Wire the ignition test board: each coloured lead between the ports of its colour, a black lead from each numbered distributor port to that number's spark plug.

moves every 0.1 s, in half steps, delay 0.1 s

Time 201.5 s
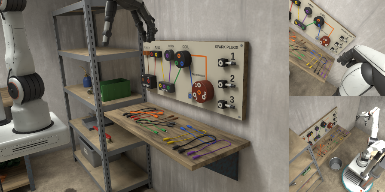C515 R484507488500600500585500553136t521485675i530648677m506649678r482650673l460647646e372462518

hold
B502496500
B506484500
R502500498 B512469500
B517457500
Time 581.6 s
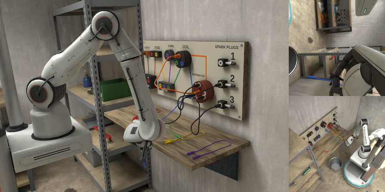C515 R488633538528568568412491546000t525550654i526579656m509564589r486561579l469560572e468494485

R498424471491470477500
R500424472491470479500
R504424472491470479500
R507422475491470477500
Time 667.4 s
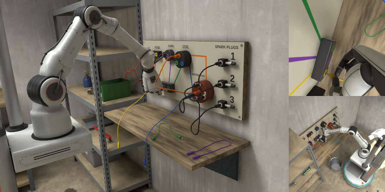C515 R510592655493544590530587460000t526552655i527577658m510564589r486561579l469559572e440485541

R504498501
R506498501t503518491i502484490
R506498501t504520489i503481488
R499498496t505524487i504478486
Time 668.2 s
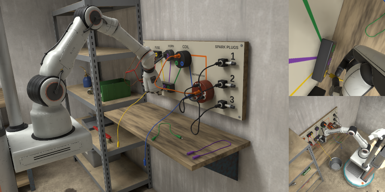C515 R510592655493544590530587460000t526552655i526577657m510564589r486561579l469559572e440485541

hold
hold
hold
hold
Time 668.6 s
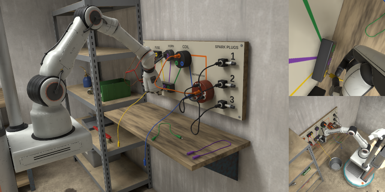C515 R510592655493544590530587460000t526552655i526577657m510564589r486561579l469559572e440485541

hold
hold
hold
hold
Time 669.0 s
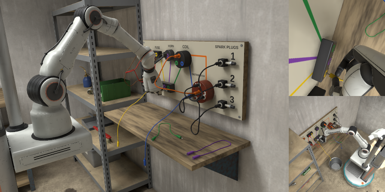C515 R510592655493544590530587460000t526552655i526577657m510564589r486561579l469559572e440485541

R497498496t503522488i504480487
R493498495t502518490i503484490m500501498r499501498l500501499
R490500497t502513493i503488493
R492504501i501487492m500500499r500501499
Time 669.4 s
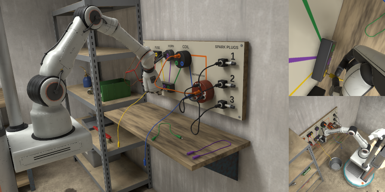C515 R510592655493544590530587460000t527552655i528577658m510564588r486561579l469560572e440484541

R497504504m500499501l501499501
R502502502
R504500501r500499501
R504498499
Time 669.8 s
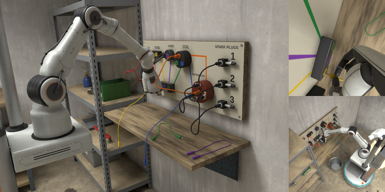C515 R509593656493544590530587460000t526552655i528577658m510564588r486562578l468560571e440485541

R504498499
R504498501
R504498501
R506496501t502515492i502486491m500500501
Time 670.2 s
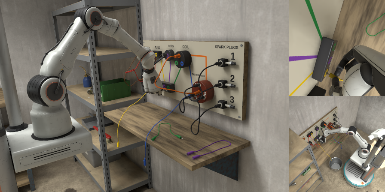C515 R510593657493544589530587460000t526552655i527577657m510564588r486561579l469559572e441486542

R508496501t502518491i502483490
R499500496t503520489i502481488
R498494498t504523487i502477485
R498496498i503478485
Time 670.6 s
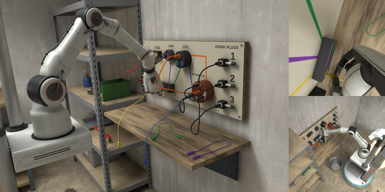C515 R510593657493544590530587460000t526552655i528577658m510564589r486561579l469559572e441486542

hold
Ri505479486
hold
Rt504524486i505478485
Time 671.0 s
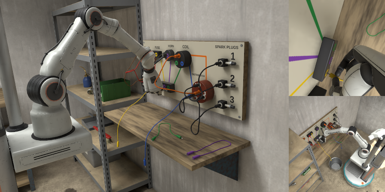C515 R510593657493544590530587460000t526552655i526577657m510564589r486561579l469559572e440486542

Rt504527484i506476483
Ri506475483
hold
hold
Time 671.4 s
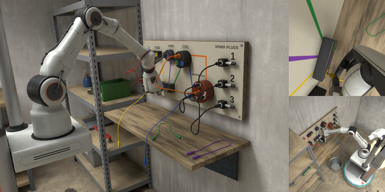C515 R510593657493544590530587460000t526552655i526577657m510564589r486561579l469559572e440486542

hold
R499496496498500502500
R501492496497498504500
R504492497497496506500
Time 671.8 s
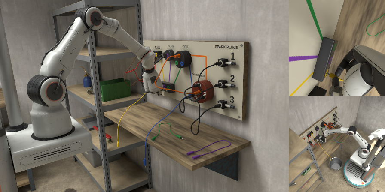C515 R510593656493545589530586459000t526552655i526577657m510564589r486561579l469559572e440486542

R508492499
R510492501
R512494504
R512494504
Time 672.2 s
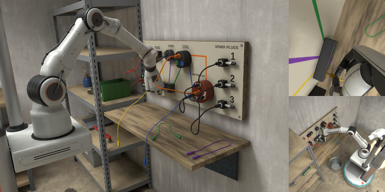C515 R511592657490546588528586458000t526552655i526577657m510564589r486561579l469559572e442487542

R511494506
R513494508
R515494508
R517494510t504526485
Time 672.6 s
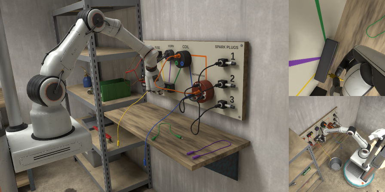C515 R512592657489546588529586458000t525552655i526577657m510564589r486561579l469559572e443488543

R518492513
R518492513
hold
hold
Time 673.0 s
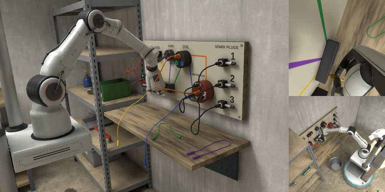C515 R513592657489546588528586458000t522553654i526578657m510564589r486561579l469559572e443489543

hold
hold
hold
hold
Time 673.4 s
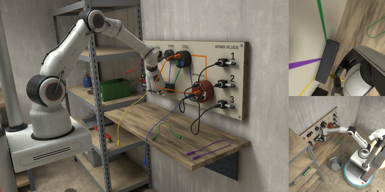C515 R513592657490546588528586458000t522553654i526578657m510564589r486561579l469559572e443489543

hold
hold
R513492508
R509492505
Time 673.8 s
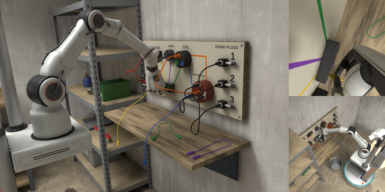C515 R513592657490546588528586458000t522553654i526578657m510564589r486561579l469559572e443489543

R508492503
R506492501
R504492497
R503492496
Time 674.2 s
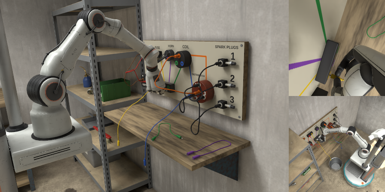C515 R513592657490546588528586458000t522553655i526577658m510564589r486561579l469559572e443488543

R503492496
hold
hold
hold
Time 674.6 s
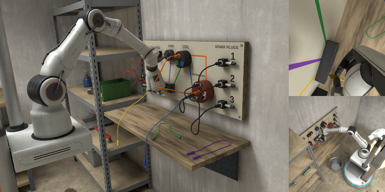C515 R513592656490546588528586458000t523553655i526577658m510564589r486561579l469559572e443488542

hold
hold
hold
hold
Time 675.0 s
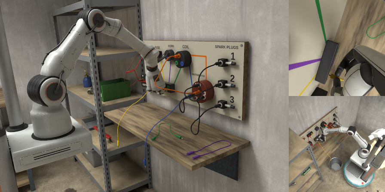C515 R513592656489546588528586458000t523553655i526577658m510564589r486561579l469559572e443488542

R502492498
R502492500
R504492503
R507490505
R511490508
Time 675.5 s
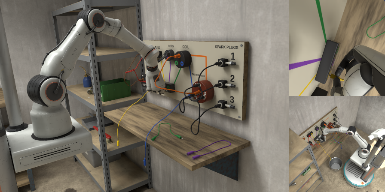C515 R513592657489546588528586458000t523553655i526577658m510564589r486561579l469559572e443488542

R513490508
R515492510
R517492510
hold
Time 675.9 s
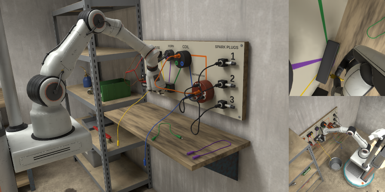C515 R513592657489546588528586458000t522553655i526578658m510564589r486561579l469559572e443489543

hold
hold
hold
hold
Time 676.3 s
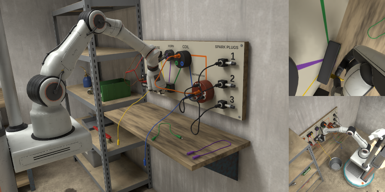C515 R514592657489546588528586458000t522553655i526578658m510564589r486561579l469559572e444489543

R505494505t505524487i505476484
R502496500t502511495i502489494
R500498498t500499500i500499500
R498498498i500501500
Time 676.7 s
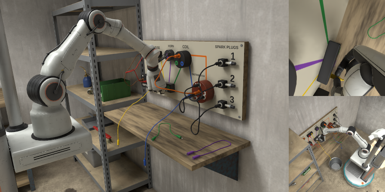C515 R514592657490546588528586458000t522553655i526578658m510564589r486561579l469559572e444489543

R498498498t500498500i500502500
Rt500498500i500503500
Rt500496500i499504500
R497498496t501490500i498512499m500498507r500498506l501498505
